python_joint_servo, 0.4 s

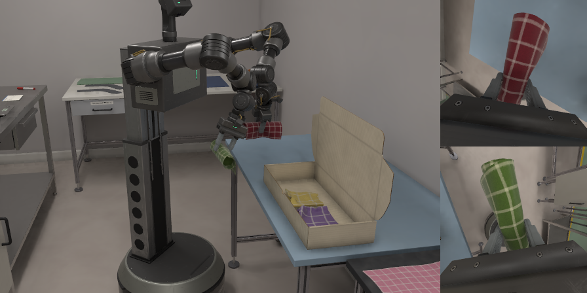R joints 108 7 -126 109 -72 25 47, 408 -182 175, -28 -33 -90, -62 -65 44, 45. L joints 108 5 -126 108 -71 26 50, 410 174 176, -28 33 -90, 65 -62 -44, 45. Torso joints 789. Base. Camera 1188 -1611 776, -46 82 -34, 88 48 -1
right.servo_j([1.878, 0.119, -2.195, 1.903, -1.248, 0.442, 0.819])
right.gripper.move(0.045)
left.servo_j([1.880, 0.095, -2.198, 1.882, -1.242, 0.458, 0.864])
left.gripper.move(0.045)
torso.move(0.789)
base.move(0.000, 0.000, 0.000)

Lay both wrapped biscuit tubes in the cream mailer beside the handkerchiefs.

right.gripper.move(0.040)
left.servo_j([1.881, 0.094, -2.198, 1.882, -1.243, 0.458, 0.865])
left.gripper.move(0.040)
base.move(0.000, 0.000, -0.051)
